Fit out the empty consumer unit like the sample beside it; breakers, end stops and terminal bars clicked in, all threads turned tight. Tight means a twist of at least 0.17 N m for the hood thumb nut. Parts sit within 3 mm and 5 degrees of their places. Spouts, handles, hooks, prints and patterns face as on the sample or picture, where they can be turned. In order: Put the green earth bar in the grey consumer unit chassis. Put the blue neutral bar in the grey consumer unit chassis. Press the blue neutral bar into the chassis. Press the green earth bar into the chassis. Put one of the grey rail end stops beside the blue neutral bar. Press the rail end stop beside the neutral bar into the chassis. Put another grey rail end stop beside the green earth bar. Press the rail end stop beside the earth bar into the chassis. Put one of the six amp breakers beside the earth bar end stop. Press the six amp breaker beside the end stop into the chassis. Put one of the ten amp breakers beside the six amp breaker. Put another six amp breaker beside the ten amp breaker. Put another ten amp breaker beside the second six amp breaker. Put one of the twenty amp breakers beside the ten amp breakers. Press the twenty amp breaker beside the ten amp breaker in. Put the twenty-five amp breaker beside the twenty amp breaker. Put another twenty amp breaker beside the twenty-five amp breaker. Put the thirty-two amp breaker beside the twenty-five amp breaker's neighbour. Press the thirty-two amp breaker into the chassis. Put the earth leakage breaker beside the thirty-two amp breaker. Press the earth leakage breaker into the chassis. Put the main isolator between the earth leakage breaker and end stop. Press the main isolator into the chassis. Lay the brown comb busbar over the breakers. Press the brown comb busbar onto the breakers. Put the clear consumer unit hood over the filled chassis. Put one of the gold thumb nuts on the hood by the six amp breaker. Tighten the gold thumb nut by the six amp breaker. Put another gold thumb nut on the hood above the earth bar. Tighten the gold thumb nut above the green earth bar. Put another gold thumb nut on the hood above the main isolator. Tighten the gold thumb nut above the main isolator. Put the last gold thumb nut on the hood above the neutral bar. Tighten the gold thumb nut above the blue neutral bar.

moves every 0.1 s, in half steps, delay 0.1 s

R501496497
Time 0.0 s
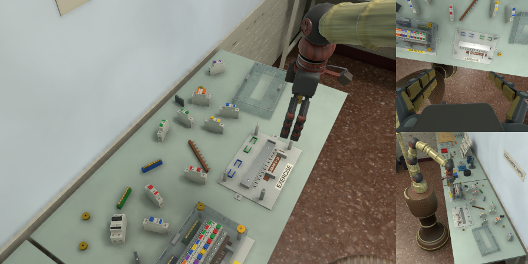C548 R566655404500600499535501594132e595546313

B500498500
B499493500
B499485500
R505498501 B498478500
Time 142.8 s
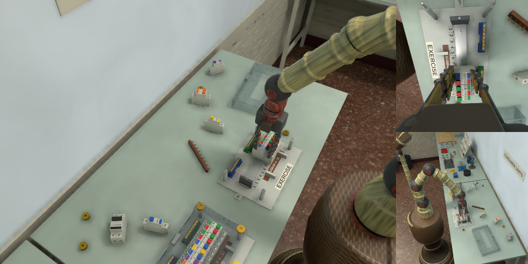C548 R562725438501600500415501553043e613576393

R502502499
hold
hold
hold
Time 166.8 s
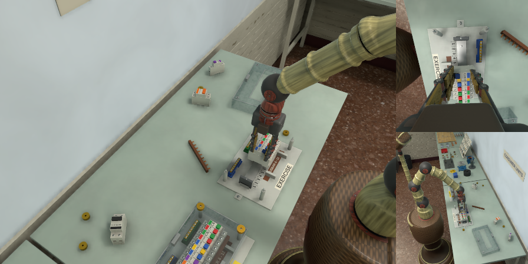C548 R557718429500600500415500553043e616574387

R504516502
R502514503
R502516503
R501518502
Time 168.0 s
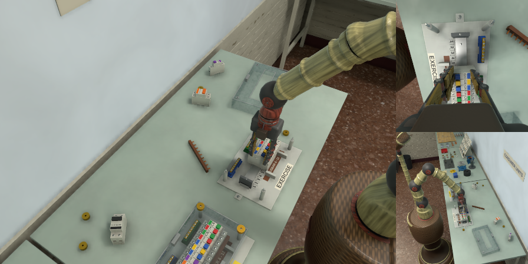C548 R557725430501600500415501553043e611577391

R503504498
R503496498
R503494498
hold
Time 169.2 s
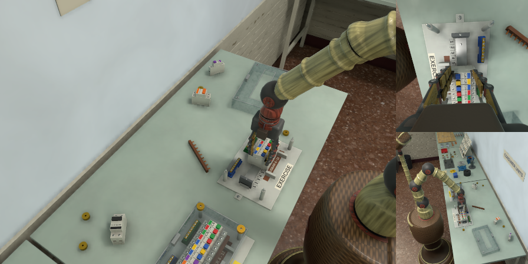C548 R557725430500600500415500553058e613576390

hold
hold
hold
R503484498
R502468499
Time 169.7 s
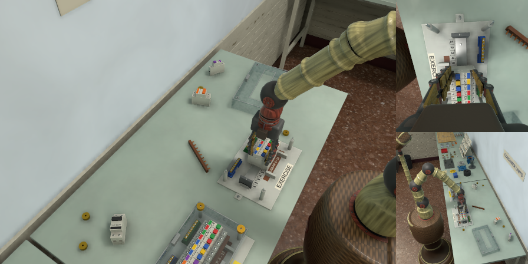C548 R557725430500600500415500553058e613576390

R503448501
R504440500
R502448499
R502464499
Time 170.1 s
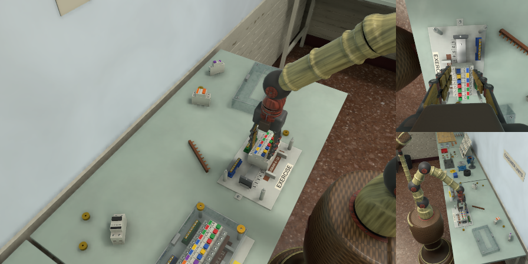C548 R557714430500600501415499553058e619573386

R500482500
hold
hold
hold
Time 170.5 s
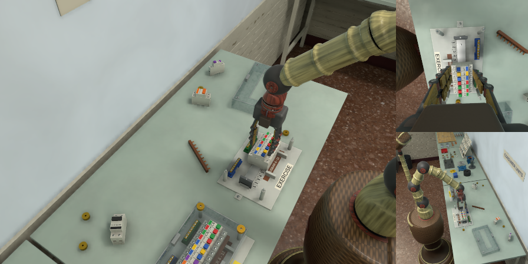C548 R557711430500600500415500553058e621572384

B500499500
B499494500
B497484500
R505498504 B496472500
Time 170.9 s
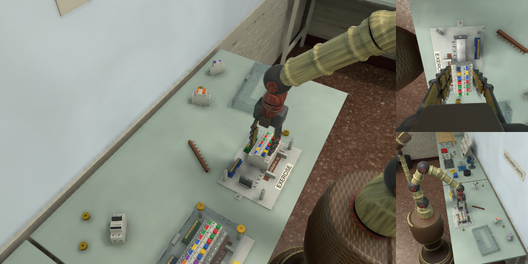C548 R558711431500600501415500553058e621572385

B494461500
B493453500
B492448500
B491446500
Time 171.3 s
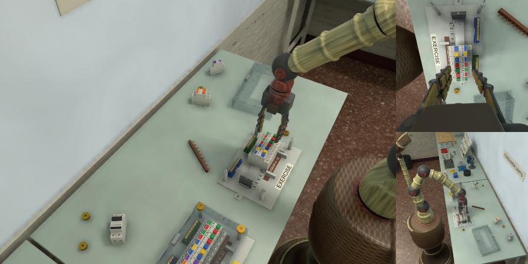C548 R567711447500600500415500553058e629572399

B491447500
B492451500
B494458500
B495466500
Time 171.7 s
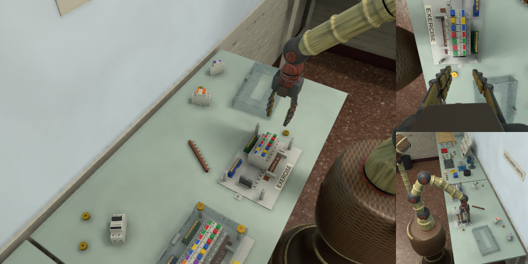C548 R578711467500600500415500553058e640572419

B496477500
B498489500
hold
hold
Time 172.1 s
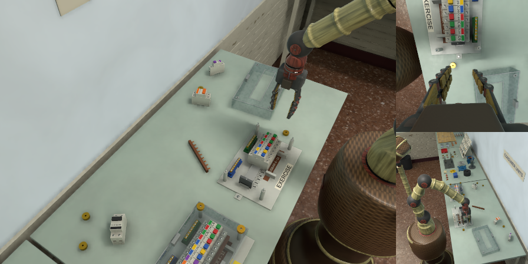C548 R582711474500600500415500553058e645572428

hold
hold
R497498515500508500504
R487496529500518500500
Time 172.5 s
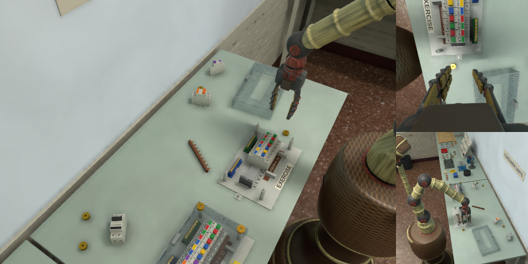C548 R581711474500600500416500554058e645572428

R473498548500530500500
R462498566500542500500
R450498589500556500500
R442498608501566502500
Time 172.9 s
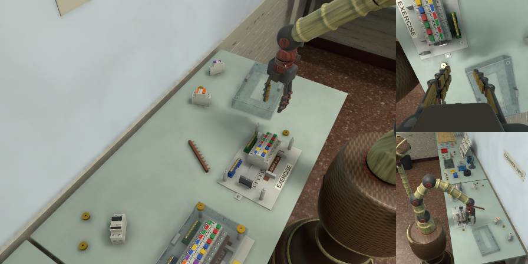C548 R574711485501600500432501574062e638574434

R437498615501572502500
R435498619501574502500
R435496619501574502500
R434496617502574503500
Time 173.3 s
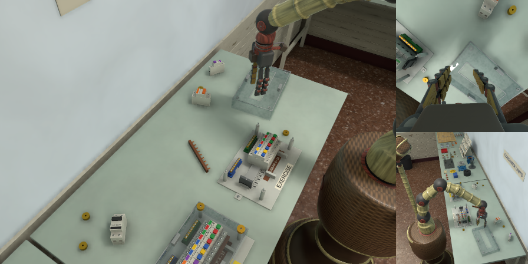C548 R560711511501600499480501598062e625582450

R434496617504576502500
R434496617503576501500
R432496618503574501500
R433496615502574503500
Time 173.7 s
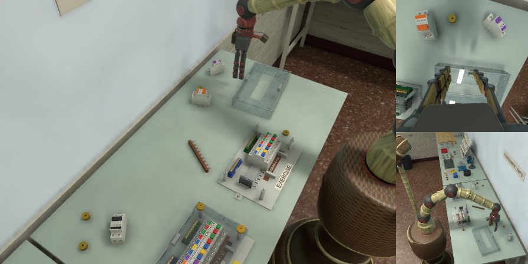C548 R546711537501600499535501594062e613595467

R438496608502570503500
R443496598503564501500
R453496578503560501500
R463500561504556502500
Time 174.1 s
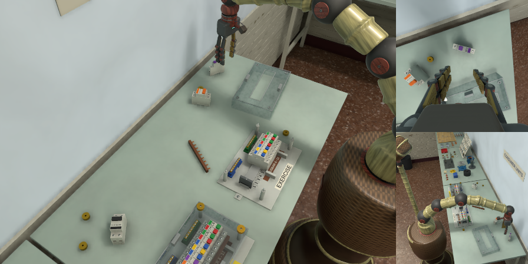C548 R533711560501600499576500565062e602614483

R473508546504540502500
R478522538
R485526525501504502500
R493522508
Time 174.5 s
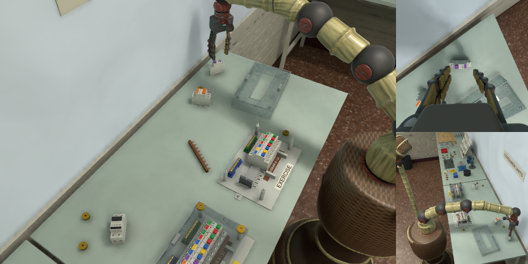C548 R527715570500600499589500545062e596631491

R499508498
R503498494
hold
hold
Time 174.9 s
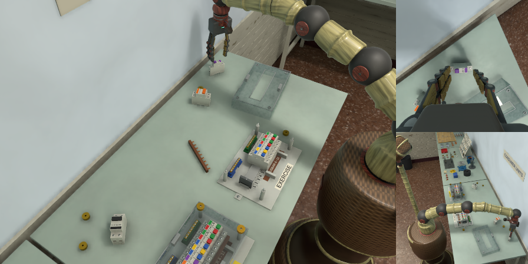C548 R526717571500600500590500545062e595634492

hold
hold
hold
R502494492
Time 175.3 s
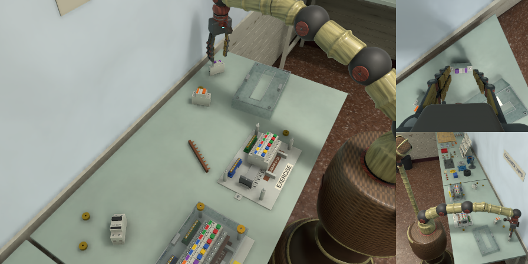C548 R526718571500600500589500545062e595634492

hold
R503496494
hold
hold
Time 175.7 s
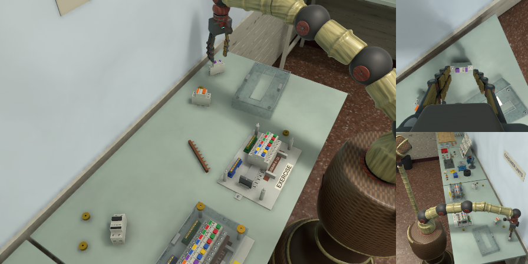C548 R526717571500600500589500545062e595634492

R501508497
R498520497
R498530497
R500530496502500499471
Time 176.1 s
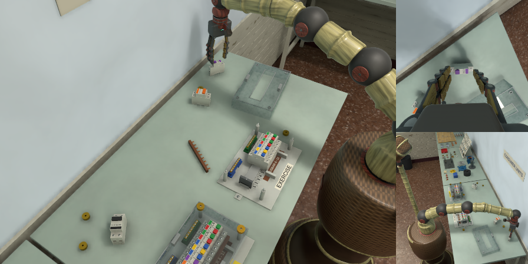C548 R525721571500600500589500545062e595635492

R504524495
R504518495
R502508496
hold
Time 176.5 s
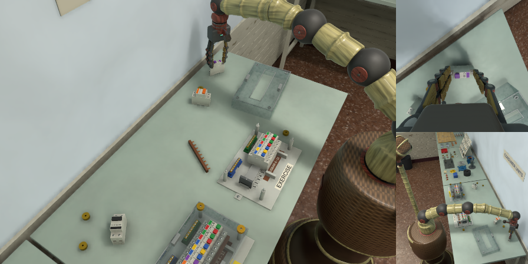C548 R525727571500600500589500545062e594638493

R502496496
hold
hold
hold
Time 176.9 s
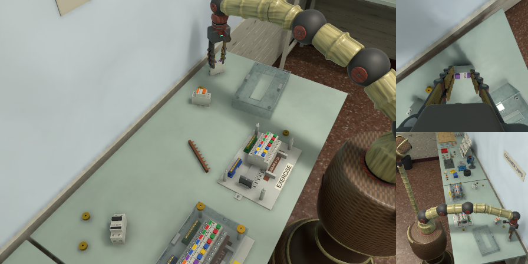C548 R525727571500600500589500545043e594638493

R502478496
R502456496
R502420496
R505396493
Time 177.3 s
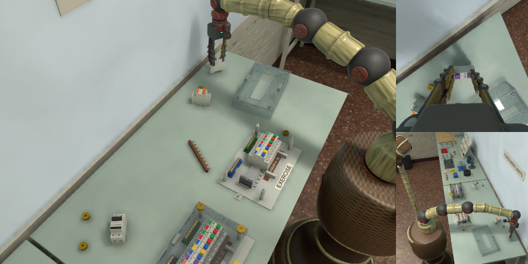C548 R525721571500600500589500545043e594636492

R505386481
R509402464498496501500
R513436442500480500500
R515468422500462500500
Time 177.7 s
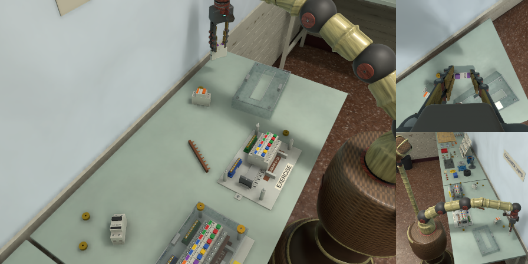C548 R526700566499600500588500547043e597625489

R518490399499454498500
R522492386499452498500
R525494377499450498500
R527494371499448498500
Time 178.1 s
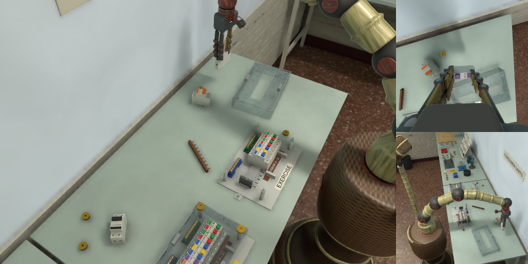C548 R530699545500600501567500574043e603605475

R527496367499446498500
R525496368499446498500
R525496368497446499500
R525496368497446499500
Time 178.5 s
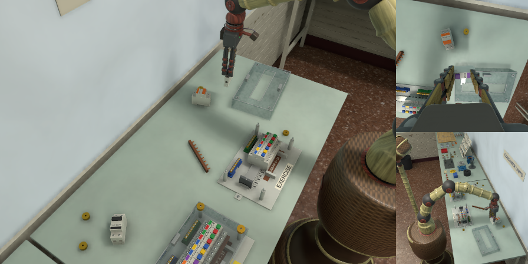C548 R535699517500600501532499595043e611590457

R525496368499446498500
R525494368499446498500
R525496368497446499500
R525496368497446499500
